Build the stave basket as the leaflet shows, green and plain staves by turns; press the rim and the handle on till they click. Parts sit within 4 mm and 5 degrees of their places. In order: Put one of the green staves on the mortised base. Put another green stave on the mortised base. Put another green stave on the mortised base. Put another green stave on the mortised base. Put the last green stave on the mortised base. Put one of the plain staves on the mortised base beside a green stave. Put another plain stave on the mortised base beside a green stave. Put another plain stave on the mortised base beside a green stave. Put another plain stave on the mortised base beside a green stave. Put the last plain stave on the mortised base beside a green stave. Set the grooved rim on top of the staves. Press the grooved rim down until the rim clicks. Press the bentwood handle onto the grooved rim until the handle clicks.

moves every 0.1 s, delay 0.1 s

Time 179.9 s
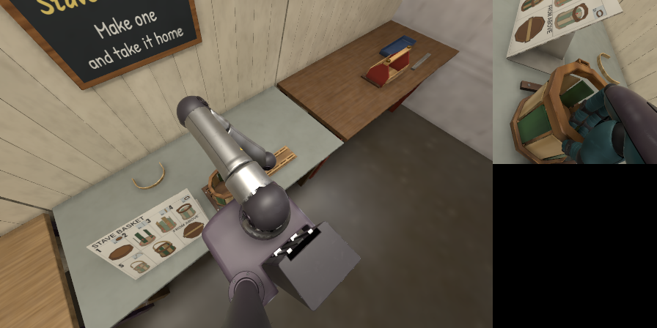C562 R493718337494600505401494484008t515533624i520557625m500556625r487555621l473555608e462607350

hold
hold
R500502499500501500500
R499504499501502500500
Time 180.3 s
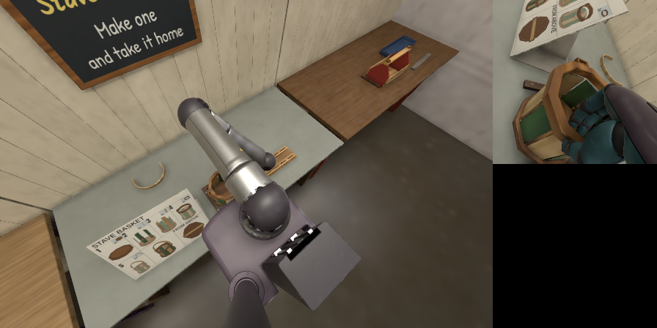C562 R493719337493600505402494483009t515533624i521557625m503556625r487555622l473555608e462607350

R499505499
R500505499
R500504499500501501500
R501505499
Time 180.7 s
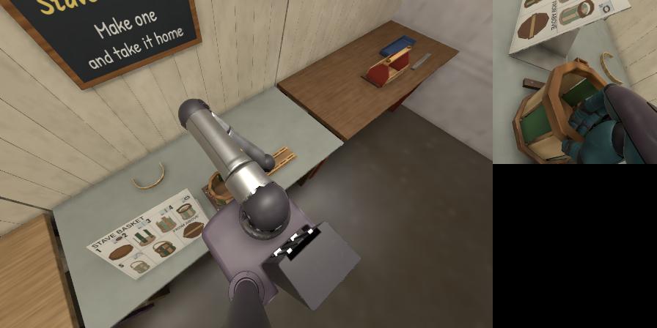C562 R492721337494600506401495485009t515533624i521557625m503556625r487555622l473555608e462608350

R501505499
R501507499
R500507500
R500507500
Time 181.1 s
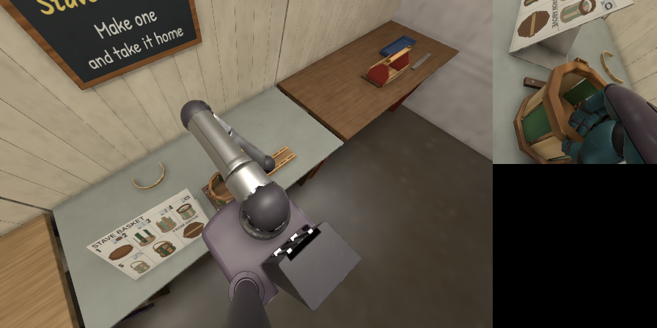C562 R492724336493600506401494486009t515533624i521557625m503556625r487555622l473555608e463611351

R501504500
hold
R501500499
hold
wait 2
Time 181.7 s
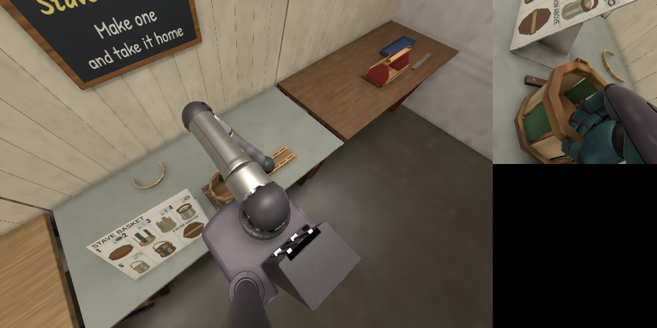C562 R492725337493600506401494486009t515533624i521557625m503556625r487555622l473555608e464612351

Rt500537481i499478489m501486492r501495498
Rt498529488i499487494m501492496
Rt495502502i501520501m502510500r500504500l499505501
Rt499461501i501555493m501540500r497537501l495522502
R500500500500500500500t500438489i501563486m498567487r499561491l492547494
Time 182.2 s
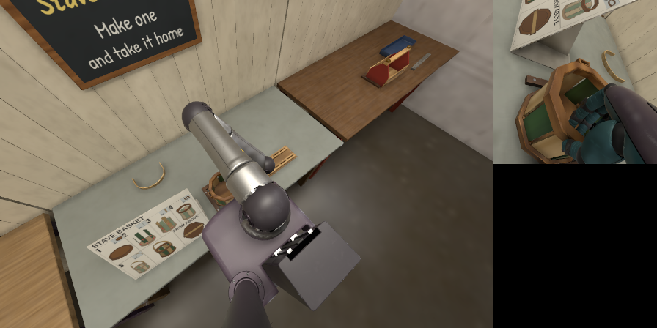C562 R492725336493600506401494486017t513533625i520568626m504562625r487559622l472558609e463612351

R500500500t501443485i500549481m500560483r500564482l497556481
Rt501465482m501534484r502539482l501541479
Rt501485489i500509493m502511492l501523482
Ri500503498r501505496l502510489
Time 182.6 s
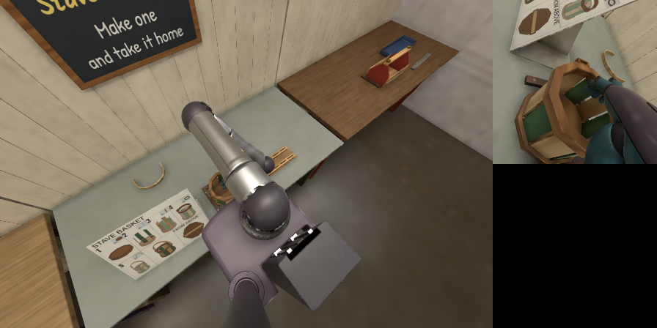C562 R492725337493600506401494486096t514466609i521629608m504629609r487629606l468620590e463612351

R501498499t501501501i500496504m500495504r500496504l504498502
R501489499t500505504m500495504r500496504
R498480500499500499500t500505505i500494505m500495505r500495504
R485478501498500498500t500504503i500495504m500495504r500495504
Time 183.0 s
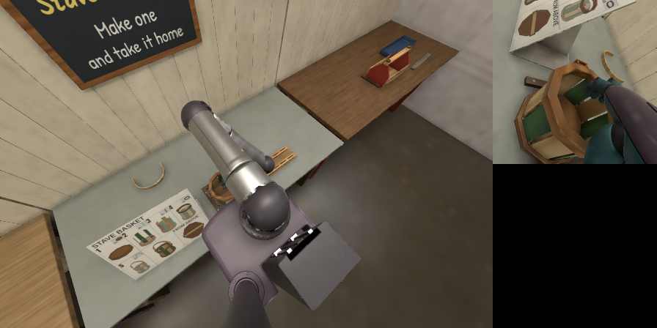C562 R492723336493600506401494486096t515468611i521625611m504625612r487626609l471619591e463611351

R470484502497500497500t500503502
R457493503496500496500r500498502e468471469
R455500503496500496500i500497501
R466508502497500497500t500510505i500492503m500496501
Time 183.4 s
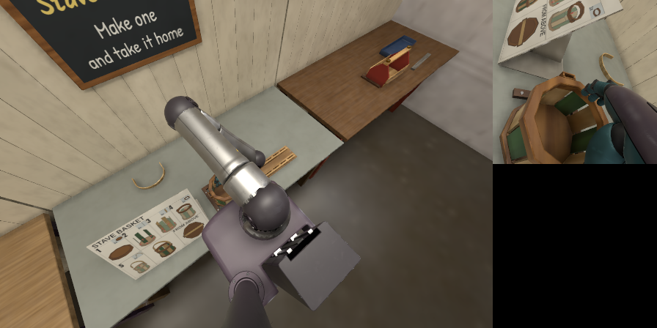C562 R479718338498600501401499486096t515472614i521621615m504621616r487622612l471618591e453599341

R481514501499500498500t500501500i500499500m500499500
R494515500i500503499m500501500
R499513500
R501511500t500497499
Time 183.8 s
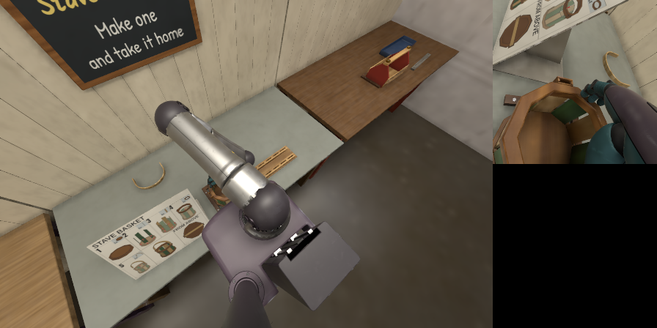C562 R474723338500600500401500486096t515476615i521620615m504621616r487622612l471618591e451600339

R501511500
R501513500t499496498
R501514500
R502514500t499498499m499501502
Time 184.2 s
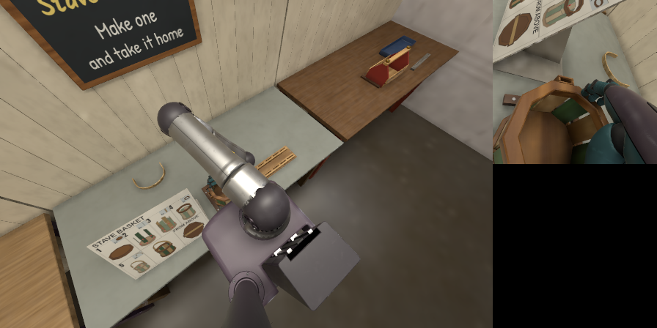C562 R473724338498600500401498486096t515472614i521621615m505621614r487622612l471618591e451602340

R502512500
R502507500t500504502i500498501m499503500
R502500500t500512506i500494503m499501501
R501487500t501520509i500490505m499499502
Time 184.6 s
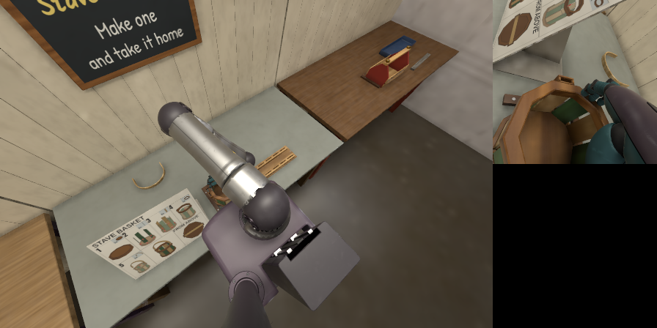C562 R474724338499600501401499486096t515472614i521620615m505621613r487622612l471618591e451602341

R501474500t501521508i500490504m499497501e496476490
R501466499t501513505i500495502m500497501
R502468498t500485493i500509496m500501501
R501479499
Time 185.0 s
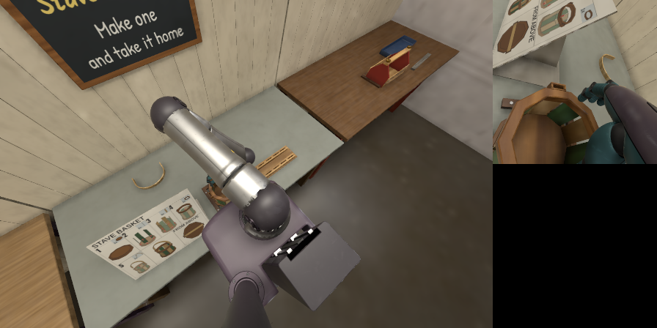C562 R474715338500600500401500486096t516491622i521611619m504619615r487622612l471618591e451595337

hold
R501497500
Rt500498499
hold
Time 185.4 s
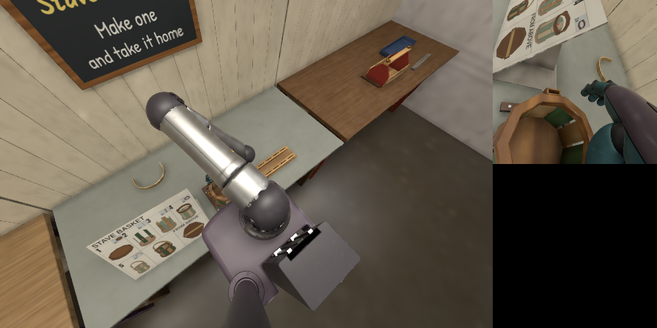C562 R474711338500600500401500486096t515473614i521621615m504621616r487622612l471618591e451589335

hold
Rt500501501i501498502r500498501
Rt500505504i502493505m501496503r499481504l500494505
Rt501510507i502488508m502491507r500437494l503461515
Rt498513507i502487507m502487508r502426468l506430498
Rt501510505m502489506r503446453l507432465
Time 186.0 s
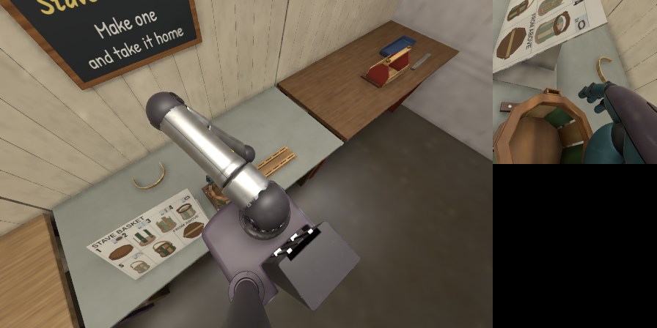C562 R474711338500600500401500486096t515478618i523615620m505617619r486594617l472605601e451589335

Rt500506503r502480465l504463457
R501500500l501493471
Rl501500493
Rr501500498l501500498
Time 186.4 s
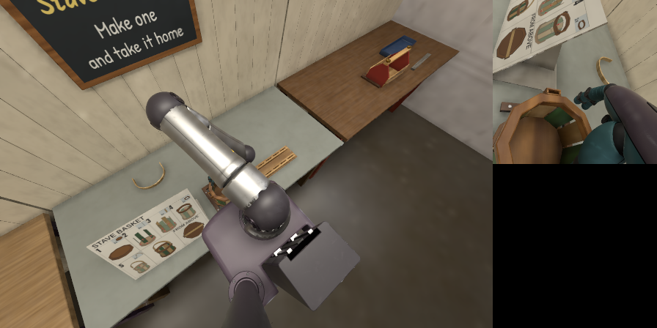C562 R474712338500600500401500486096t515488623i524606624m507606625r490540570l478539562e451589336

Rr501500498l501500498
Rr500500498l500500498
Rr500500498l500500498
Rr500500498
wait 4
R489499500500502500500t500511501i500490501m500492500
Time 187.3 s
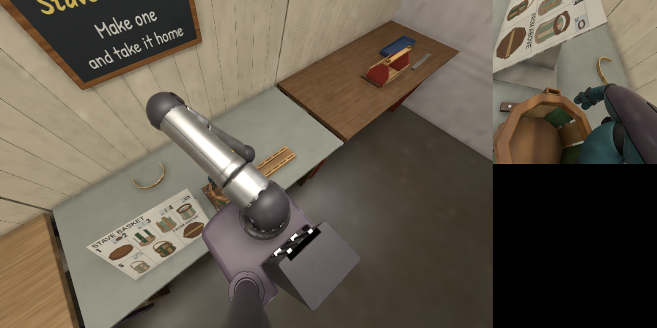C562 R474712338500600500401500486096t515488623i524606624m507606625r490540567l479539560e451589336

R476499502500504500500t500516501i500484501m500488500
R459499504500507500500t500515501i500486501m500488500
R447500505500509500500t500512500i500487500m500488500
R440499505500511500500t500514500i500487500m500488500e485482469
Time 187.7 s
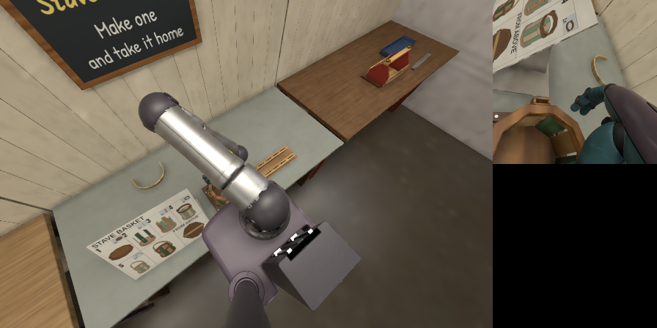C562 R461712339500600500400500493069t515506624i524588625m507592625r490540567l479539560e447585329

R438499505500511500500t500514500i500488500m500488500e486484469
R437500506501512501500t500512500i500488500m500488500e487488471
R437503506501512501500i500495500m500488500e489492475
R438506506501514501500t500502500i500496500m500495500e489497477
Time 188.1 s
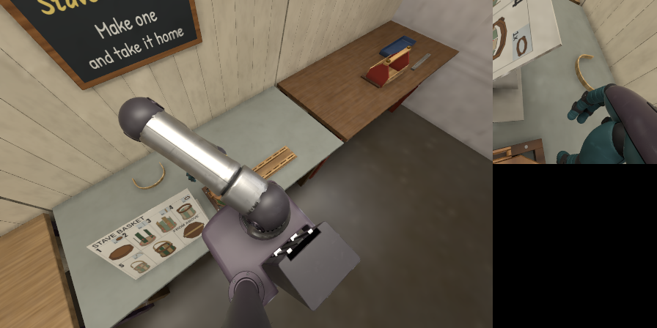C562 R438712342500600500400500508039t515521624i524573625m507576625r490540567l479539560e443580319

R439509506500515500500t500502500m500496500e489502479
R440512506500516500500t500510498i499493499m500496499r500501498l500500499e487508480
R440515506500517501500t500501500i500499500m500499500r500501499l500501500
R441519505501519501500m500499500
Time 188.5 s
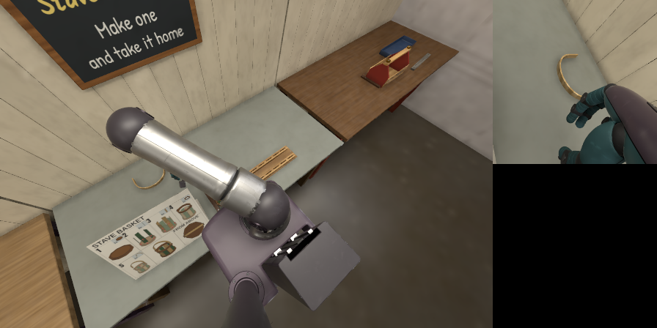C562 R416717344501600499404501527028t515527624i523569625m507571625r490540565l479539559e439582312

R442522506501520501500l500500501
R444525506501521500500
R445527506501521500500
R445528506501522500500
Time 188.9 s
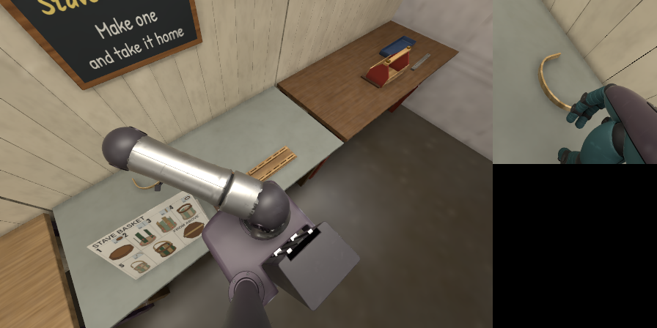C562 R395726346501600500414501551034t515522624i524571625m507571625r490541566l478539560e433592305

R446528506501522501500
R446528505501522501500
R450529505501520501500
R465529502501515500500
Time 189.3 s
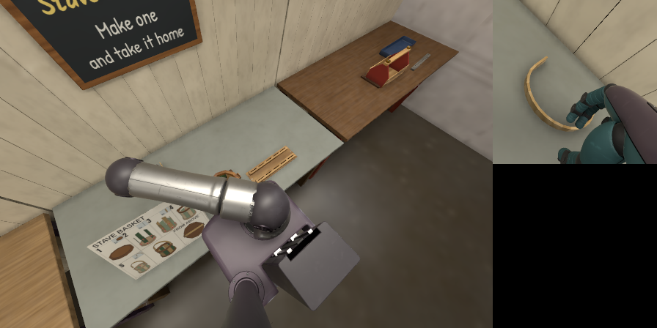C562 R375736349500600499431501572034t515522625i524571625m507571625r490541566l478539560e428611294

R483527501501510500500
R496518500
hold
hold
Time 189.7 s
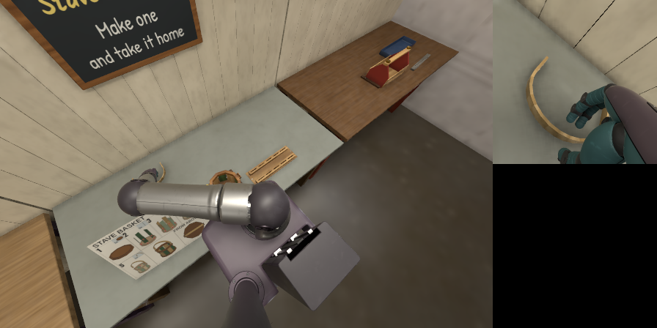C562 R371744349500600500437500578034t515522625i524571625m507571625r490541566l478539560e429623289

R501500501
hold
hold
R499508501t500506500i500495500m500496500
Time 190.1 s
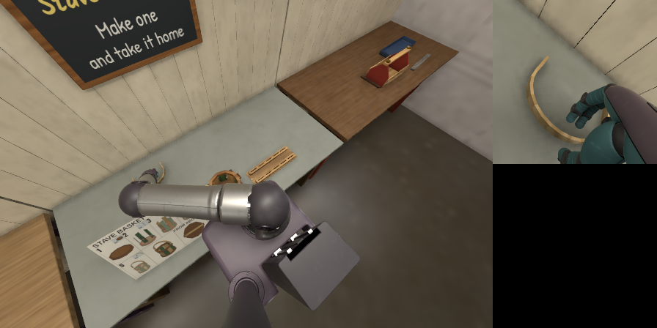C562 R370744349500600500437500578034t515522625i524571625m507571625r490541566l478539560e429624288

R496518501
R495525502t500506500i500495500m500495500
R495523502t500505500i500495500m500495500
R498515502500501501500t500504500i500495500m500496500
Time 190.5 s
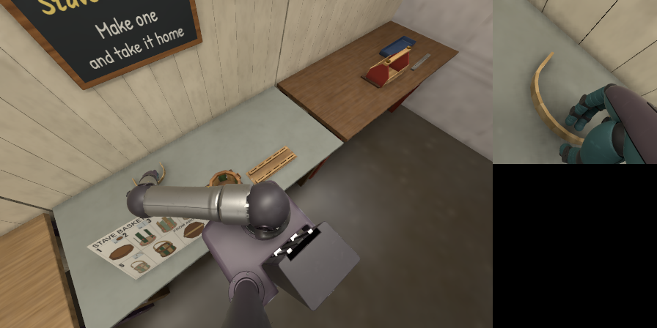C562 R369751350500600500437500578022t515529625i524565625m507566625r490541566l478539560e430631289

Rt500504500i500495500m500495500
R501501500t500505500i500495500m500495500
Rt500505500i500495500m500495500
Rt500505500i500494500m500495500
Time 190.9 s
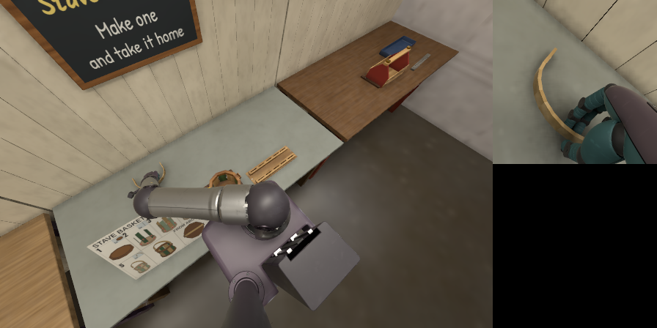C562 R368753350500600500438500578009t515535625i524558626m507559625r490541566l478539560e431636290

Rt500505500i500494500m500495500
Rt500505500i500494500m500495500
Rt500501499i500499499m500495500
Rt500511496i498494497m499496498l501500499
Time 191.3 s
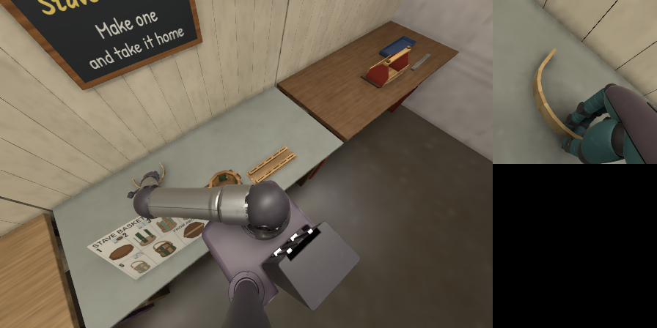C562 R368753350500600500438500578003t515537625i525555627m507555626r490541566l478539560e431636290

Rt503529487i496485493m499489493r500500498l501500498
Rt506544474i494478489m498482487r500500497l501500497
Rt507546470i494476487m498479486
Rr500500497l501500497
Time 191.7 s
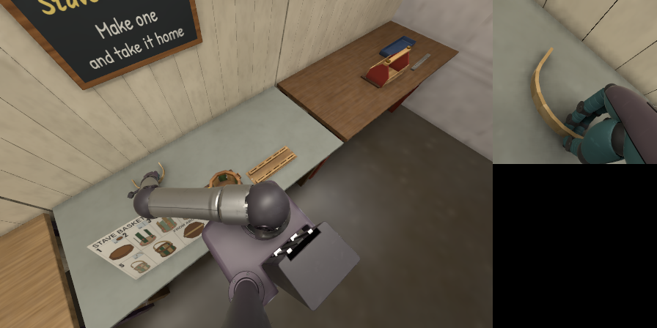C562 R368753350500600500438500578000t515539624i524553625m507554625r490541563l479539557e431636290

Rr500500497
Rl500500498
Rr499500497l500500498
hold
Rr500501497l500501498
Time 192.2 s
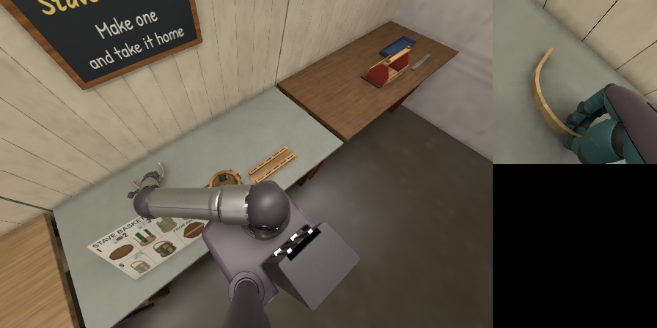C562 R368753350500600500438500578000t515540624i523553625m506554625r490540559l479539554e431636290

hold
R502498500
R502492500r499501499l500501499
R501484500
R501476500
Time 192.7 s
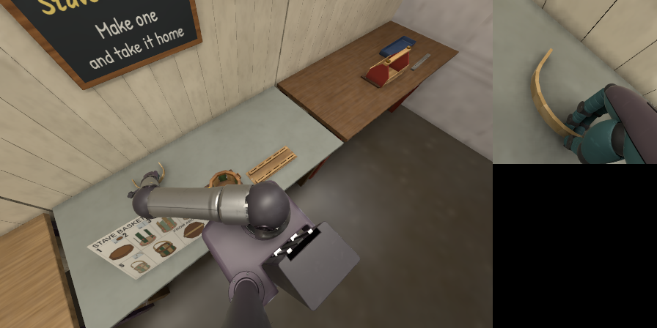C562 R368751350499600500438500578000t515540624i523553625m506554625r490542557l478541552e431634289

R501472499t508544471r500501499l500501499
R501473499
R501478499
R502486500
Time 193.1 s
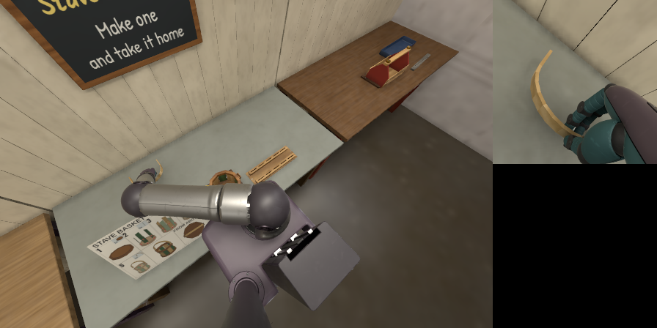C562 R368743350499600500438500578000t515540624i523553625m506554625r490542556l478542551e429626289

hold
hold
R501499500
hold
R502497500499500499500
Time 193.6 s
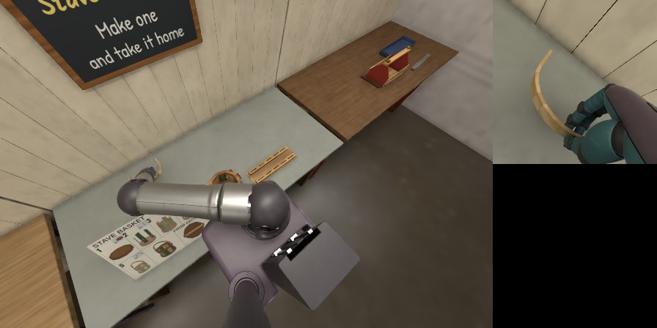C562 R368741350500600500438500578000t515540624i523553625m506554625r490542556l478542551e428622289

R509490501497500497500
R517479503494501495500
R528467506489501492500
R535457508486501489500
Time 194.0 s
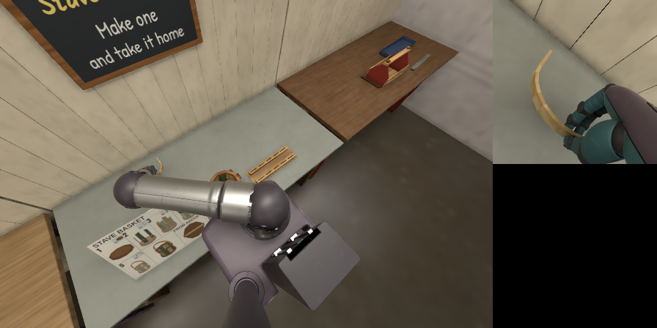C562 R372737350504600495439506579000t515540624i523553625m506554625r490542556l478542551e429617293

R540451508484500488500
R542449508483500487500e531440558
R542448508482501486500
R542448509482501486500
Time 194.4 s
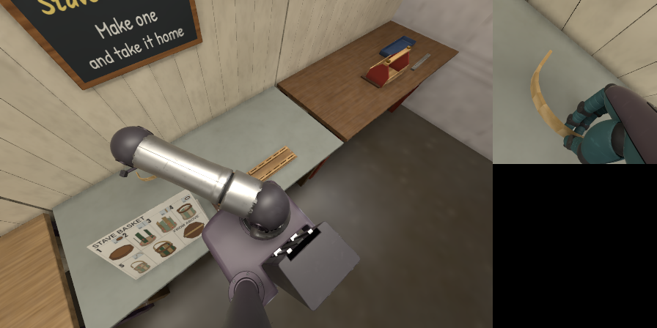C562 R388718353520594474443533575000t515540624i523553625m506554625r490542556l478542551e438588316

R543448509482501486500
R544449508482500486500
R544451508482501486500
R546453507482501486500
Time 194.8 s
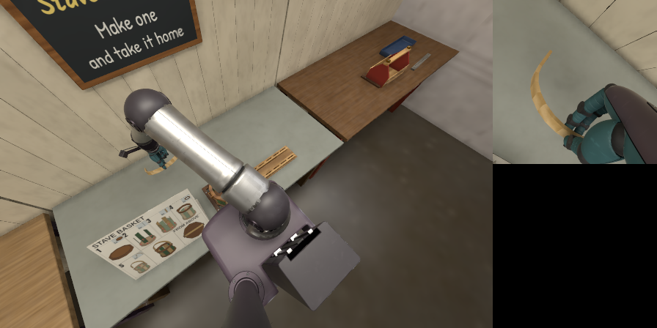C562 R401701355533584457450554568000t515540624i523553625m506554625r490542556l478542551e448578325

R549458504482501486500
R552463501482501486500
R557472498482501486500
R561479496482501486500
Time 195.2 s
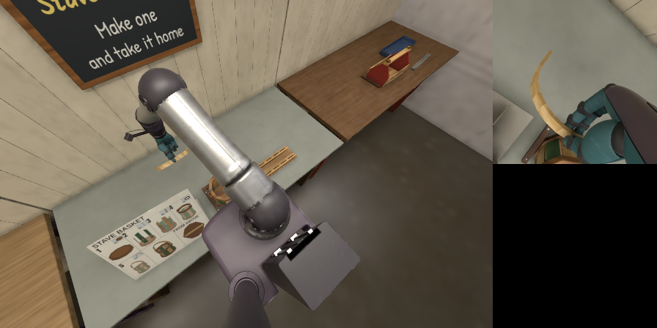C562 R419686355545567441462575555000t515540624i523553625m506554625r490542556l478542551e457570331

R564488492482501486500
R565496489483501486500
R564503485484501487500
R562508483485501488500
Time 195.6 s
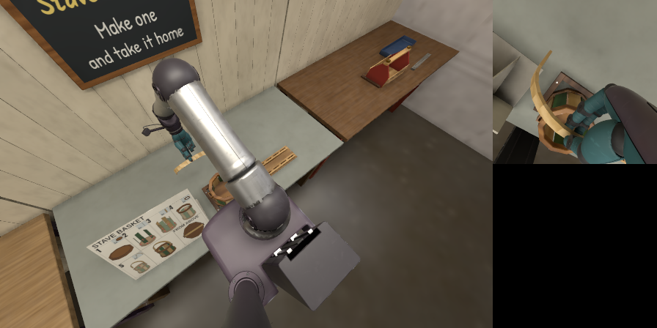C562 R441682352554544428476590538000t515540624i523553625m506554625r490542556l478542551e464568336

R558510480486501488500
R556511478486501489500
R553511476486500489500m498478485r500501500
R549513476486500489500
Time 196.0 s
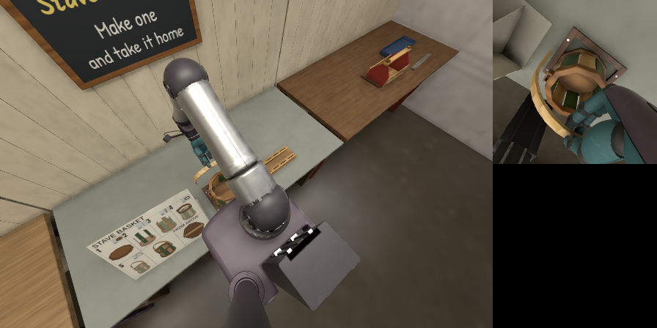C562 R462685344557523421490597521000t515540624i523553625m506554625r490542556l478542551e468572342

R535518482489500491500
R519522490492501493500
R507517496495500496500
hold
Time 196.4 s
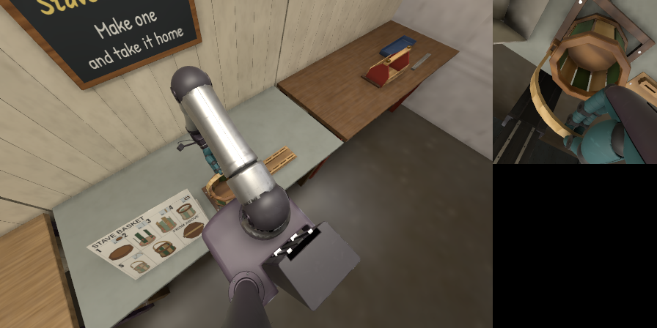C562 R473691338558505419501600507000t515540624i523553625m506554625r490543556l478542551e467582347

R501502499
hold
hold
R500502500501500501500
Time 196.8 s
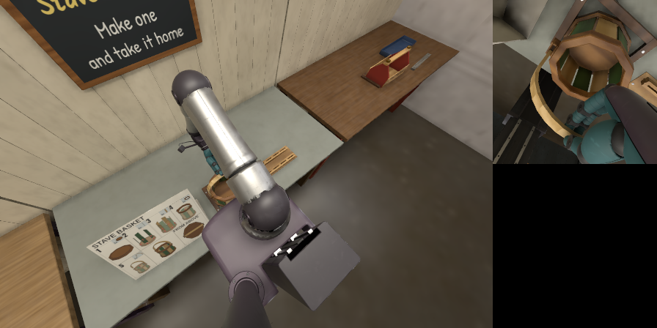C562 R473692338559504419502600506000t515540624i523553625m506554625r490543556l478542551e467583347

R500504501502499501500
R500505501
R501504500
R501504500
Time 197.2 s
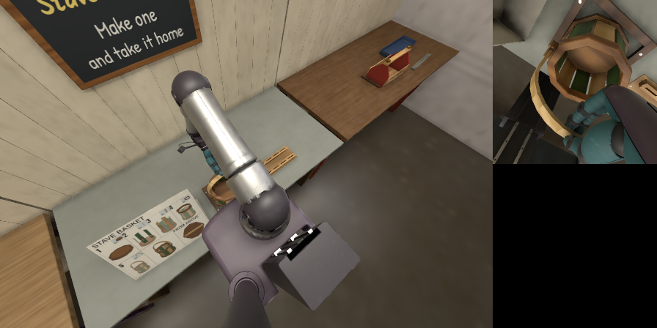C562 R473694339559506420501600508000t515540624i523553625m506554625r490543556l478542551e467583347

R501504499
R501505499
R501506499
R501507500
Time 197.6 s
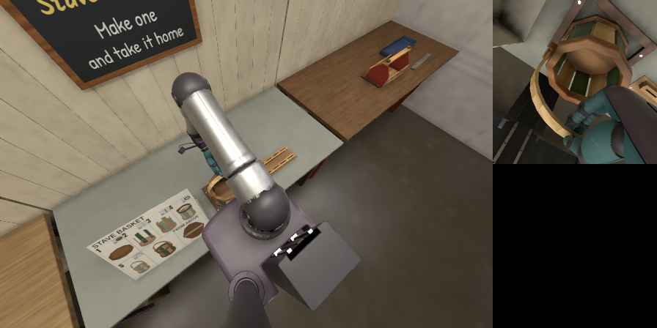C562 R473695339559506420501600508000t515540624i523553625m506554625r490543556l478542551e466585347

R501507500
hold
hold
hold
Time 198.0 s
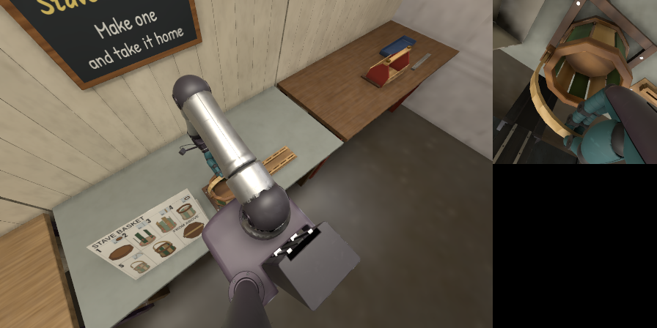C562 R473698339559506420501600508000t515540624i523553625m506554625r490543556l478542551e466587348

R501503500
R501506500
R501509500
R501511500
Rt508547470m498482488
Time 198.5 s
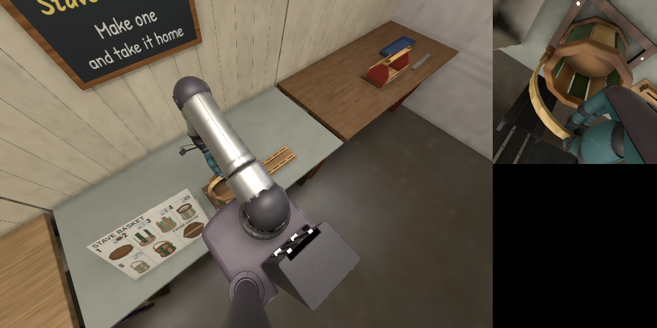C562 R473699339559505420501600508000t514536624i523550624m506551623r490543556l478542551e466588349

hold
R502501500
R502497499
R502494499
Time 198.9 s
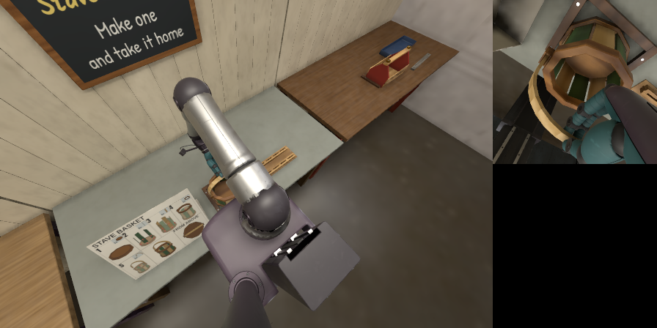C562 R473699339559505420501600508000t514535625i522548624m506549623r490543556l478542551e466589349

R502492499
R502491499t508547471i494478487m498481487
R501492499t507545472i494476486m498479486
R501494499
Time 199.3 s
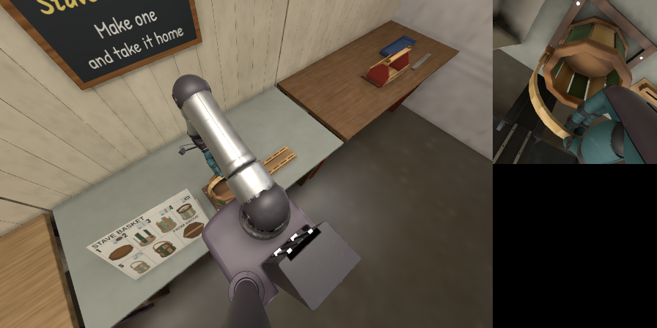C562 R473697339559506420501600508000t515538624i524551625m506553624r490543556l478542551e466586348

hold
R501498500
hold
hold
R501501499
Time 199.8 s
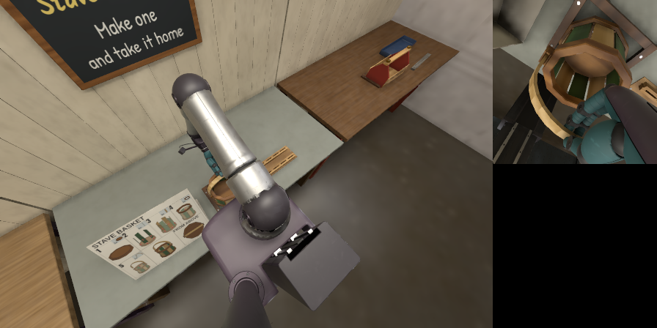C562 R473696339559506420501600508000t514538624i523551625m506553624r490543556l478542551e466585348

R501503499
R501504499
R501504500
hold
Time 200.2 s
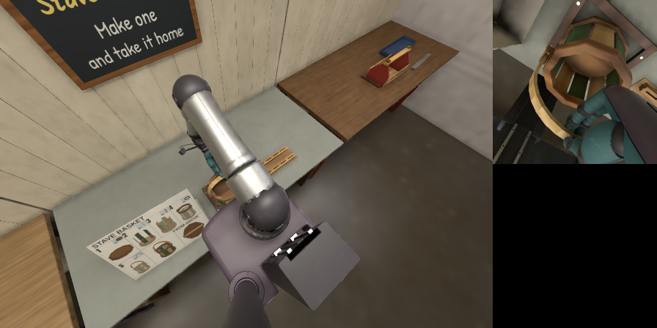C562 R473698339559506420501600508000t514538624i523551625m506552624r490543556l478542551e466587348

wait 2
R501499499t505535482i495481490m499483489
Rt501513496i498493497m500494497
Rt500499500i500501500m500501500
Rt500497500i500503500m500503500
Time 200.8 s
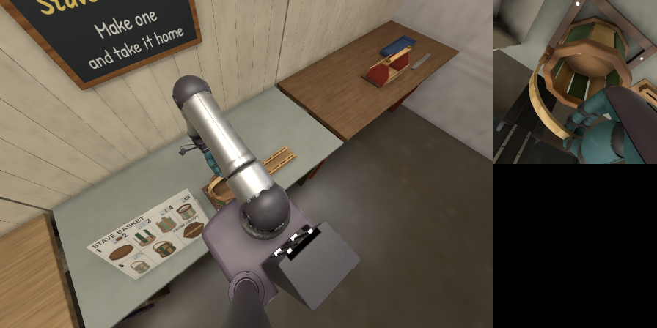C562 R473698339559506420501600508001t514537625i523552625m506553624r490543556l478542551e466587348

Rt500495500i500504500m500504500
Rt500488499i500514499m500513500r500498503l500498504
Rt501491500i501515500m500515501r500499503l500499503
Ri500510500m500508501r500498506l501498505
